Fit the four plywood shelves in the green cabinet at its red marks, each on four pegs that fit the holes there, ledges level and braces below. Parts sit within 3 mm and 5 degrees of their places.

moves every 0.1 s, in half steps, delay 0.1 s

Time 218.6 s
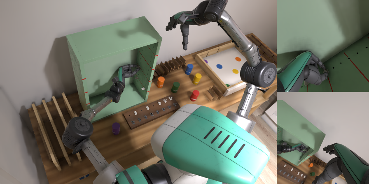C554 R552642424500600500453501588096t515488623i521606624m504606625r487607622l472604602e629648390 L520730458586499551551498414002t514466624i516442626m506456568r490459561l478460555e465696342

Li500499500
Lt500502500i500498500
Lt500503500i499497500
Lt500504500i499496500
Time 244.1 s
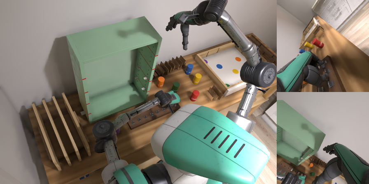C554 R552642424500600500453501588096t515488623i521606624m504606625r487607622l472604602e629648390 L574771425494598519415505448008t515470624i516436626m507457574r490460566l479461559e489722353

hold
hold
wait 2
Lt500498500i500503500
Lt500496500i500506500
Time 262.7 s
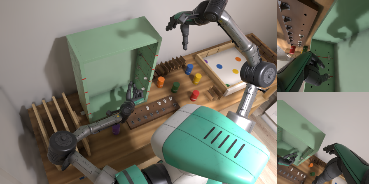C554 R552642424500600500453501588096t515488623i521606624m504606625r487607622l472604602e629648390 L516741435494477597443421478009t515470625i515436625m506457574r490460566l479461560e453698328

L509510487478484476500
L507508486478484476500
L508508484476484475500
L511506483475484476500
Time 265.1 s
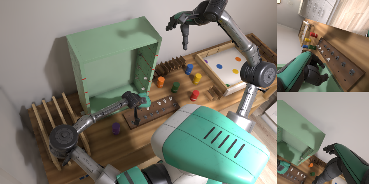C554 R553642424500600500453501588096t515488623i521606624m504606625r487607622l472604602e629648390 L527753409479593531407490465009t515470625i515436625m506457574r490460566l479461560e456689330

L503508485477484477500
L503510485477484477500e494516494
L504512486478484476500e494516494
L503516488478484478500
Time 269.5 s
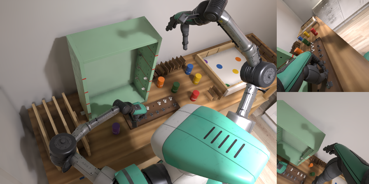C554 R552642424500600500453501588096t515488623i521606624m504606625r487607622l472604602e629648390 L529772401504600502415504448001t515465624i516442626m506456569r490459562l478460556e453704328

L500492500e500490500
hold
hold
hold
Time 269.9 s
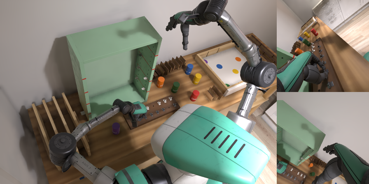C554 R553642424500600500453500588096t515488623i521606624m504606625r487607622l472604602e629648390 L529771401504600502415505448001t515465624i516442626m506456569r490459561l479460555e453702328

L500486500
L500470500
L499448497
L499432497498498499500
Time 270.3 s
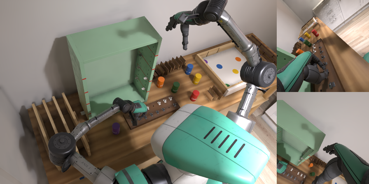C554 R552642424500600500453501588096t515488623i521606624m504606625r487607622l472604602e629648390 L529766401504600502415505448001t515465624i516442626m506456569r490459561l479460555e453701328

L498432503497490491500e493474488
L499440509493480481500
L499448512492474476500
L498454513493474474500
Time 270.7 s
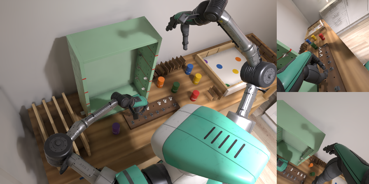C554 R553642424500600500453501588096t515488623i521606624m504606625r487607622l472604602e629648390 L530752402514599499421510439001t515465624i516442626m506456569r490459561l479460555e452696325

L498460513493474474500
L497462515493474474500
L499464516493474474500
L498464518495474475500
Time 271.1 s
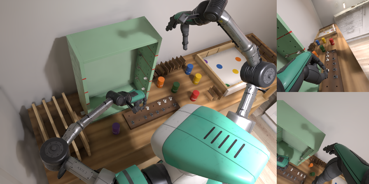C554 R552642424500600500453501588096t515488623i521606624m504606625r487607622l472604602e629648390 L530743406533594499438521425001t515465624i516442626m506456569r490459561l479460555e449697321

L498466518495474475500e494494487
L495466518494474472500e494494487
L495466518494476472500e494498487
L495468518494476472500e495498489
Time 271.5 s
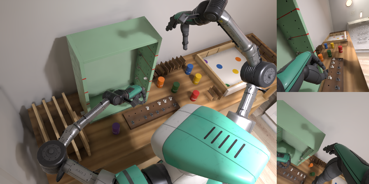C554 R553642424500600500453501588096t515488623i521606624m504606625r487607622l472604602e629648390 L530736410551586504459528413001t515465624i516442626m506456569r490459561l479460555e448696318

L494468520494476472500
L491470521494476472500
L490468519494476472500
L491470518493478471500
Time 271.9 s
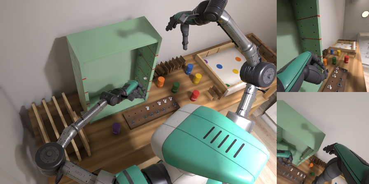C554 R552642424500600500453501588096t515488623i521606624m504606625r487607622l472604602e629648390 L529728415566574511482530406001t515465624i516442626m506456569r490459561l479460555e447696316

L490472519494478470500
L486472522495478471500
L484472521495480471500
L484472521494480470500
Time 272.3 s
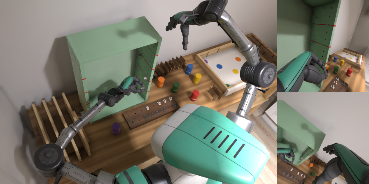C554 R552642424500600500453501588096t515488623i521606624m504606625r487607622l472604602e629648390 L527722419579559520504528404001t515465624i516442626m506456569r490459561l479460555e447694314

L482474519495480468500
L483476518495480468500
L482478519495482468500
L482476519495484468500
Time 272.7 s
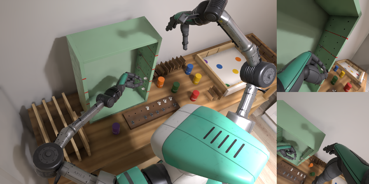C554 R552642424500600500453501588096t515488623i521606624m504606625r487607622l472604602e629648390 L523715424587539530524520405001t515465624i516442626m506456569r490459561l479460555e447691314

L483480518495482468500
L486478517495482468500e507476507
L491480521495482468500e508484513
L496484521495482468500
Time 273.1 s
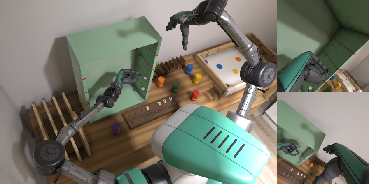C554 R552642424500600500453501588096t515488623i521606624m504606625r487607622l472604602e629648390 L520710429589519541540509409001t515465624i516442626m506456569r490459561l479460555e448687314

L501488520494484472500
L508490520494486477500
L522494522495490482500
L533498522497494491500
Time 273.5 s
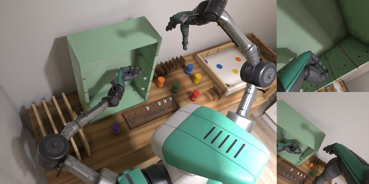C554 R552642424500600500453501588096t515488623i521606624m504606625r487607622l472604602e629648390 L521707434586503550550496414001t515465624i516442626m506456569r490459561l479460555e450684319

L531498518
L521498512
L511500505
hold
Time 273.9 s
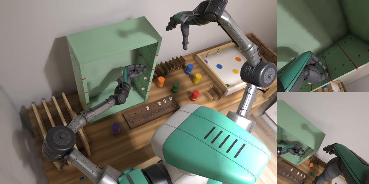C554 R553642424500600500453501588096t515488623i521606624m504606625r487607622l472604602e629648390 L526706437586501552552494415001t515465624i516442626m506456569r490459561l479460555e454681325

hold
hold
L504496501502500497500
L507496500504500493500
L506498502
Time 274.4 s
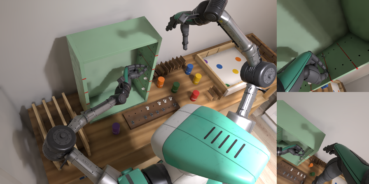C554 R552642424500600500453501588096t515488623i521606624m504606625r487607622l472604602e629648390 L527706437586500552552494415001t515465624i516442626m506456569r490459561l479460555e454682326

L506498502
L504498501
Lt502495499
hold
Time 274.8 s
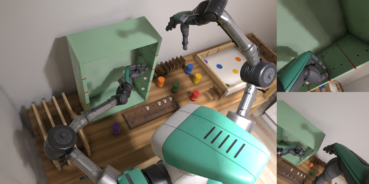C554 R552642424500600500453501588096t515488623i521606624m504606625r487607622l472604602e629648390 L528706438586498552552495414001t515465624i516442626m506456569r490459561l479460555e455683326

hold
L499502502503502499500
L501504506
hold
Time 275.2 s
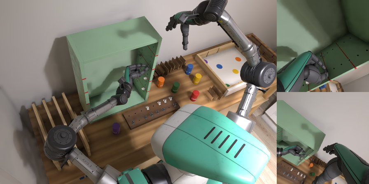C554 R553642424500600500453501588096t515488623i521606624m504606625r487607622l472604602e629648390 L528706438586498551551495414001t516465625i516442626m506456569r490459561l479460555e454684327

hold
hold
L500498500
Lt499495499
L502500501
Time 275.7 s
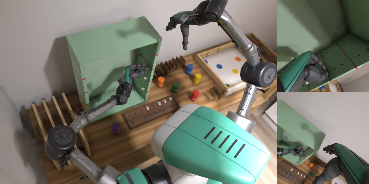C554 R553642424500600500453501588096t515488623i521606624m504606625r487607622l472604602e629648390 L528707439586497551551495414001t516465625i516442626m506456569r490459561l479460555e455685327

hold
L503500499
hold
hold
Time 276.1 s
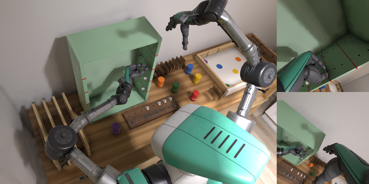C554 R552642424500600500453501588096t515488623i521606624m504606625r487607622l472604602e629648390 L528707439586497551551495414001t515465625i516442626m506456569r490459561l479460555e455685327

hold
hold
L502498501
hold
hold
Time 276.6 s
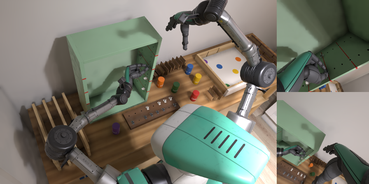C554 R552642424500600500453501588096t515488623i521606624m504606625r487607622l472604602e629648390 L528707439586497551551495414001t515465625i516442626m506456569r490459561l479460555e455685327

hold
L500500500
L498498496
hold
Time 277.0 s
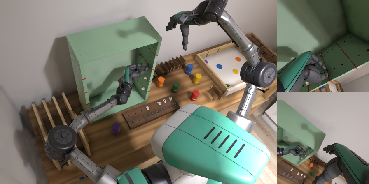C554 R552642424500600500453501588096t515488623i521606624m504606625r487607622l472604602e629648390 L528707439586497551551495414001t515466625i516442626m506456569r490459561l479460555e455685327

L498496496
hold
L499498497
Lt501494498i500504499
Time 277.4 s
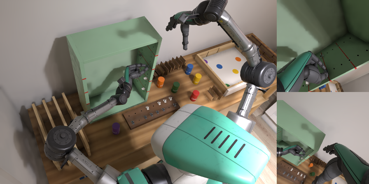C554 R553642424500600500453501588096t515488623i521606624m504606625r487607622l472604602e629648390 L528706438586497551551495414001t515466625i516442626m506456569r490459561l479460555e454685327

hold
hold
L501500503500504500500
L502502504500506500500
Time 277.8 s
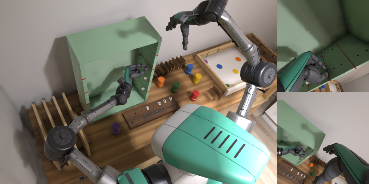C554 R552642424500600500453501588096t515488623i521606624m504606625r487607622l472604602e629648390 L528706438586497551550495414001t515465624i516441626m506456569r490459561l479460555e454685326

hold
L502500501
L502498501
L502498501
